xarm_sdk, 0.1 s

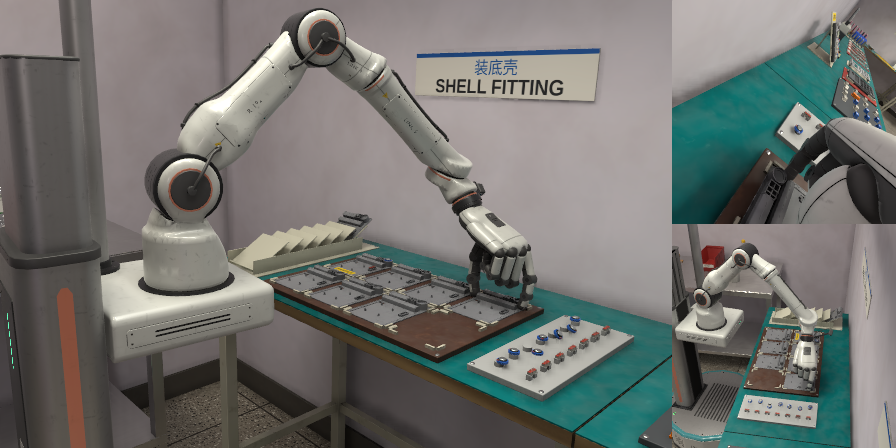R 664 -231 21, -1 0 -100, 18 -98 0, 60, tips 20 10 177, 21 120 178, 9 64 89, -14 61 80, -31 60 72. Base. Camera -341 -998 456, 58 78 -23, 81 -59 2
arm.set_servo_cartesian([664.3, -230.7, 21.1, -179.8, 0.4, 10.5])
arm.set_gripper_position(375)
arm.move_thumb(20.1, 10.5, 176.6)
arm.move_index(21.2, 120.0, 178.1)
arm.move_middle(9.0, 63.8, 88.7)
arm.move_ring(-14.2, 60.7, 79.6)
arm.move_little(-31.3, 60.0, 72.4)
base.move(0.0, 0.0, 0.0)

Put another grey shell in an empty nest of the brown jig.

arm.set_servo_cartesian([664.1, -230.1, 20.6, -179.7, 0.4, 10.5])
arm.set_gripper_position(281)
arm.move_thumb(20.6, 21.0, 176.1)
arm.move_index(21.7, 110.1, 177.6)
arm.move_middle(9.0, 63.9, 88.6)
arm.move_ring(-14.7, 60.5, 79.0)
arm.move_little(-30.8, 59.9, 72.3)
base.move(-0.1, 0.0, 0.0)
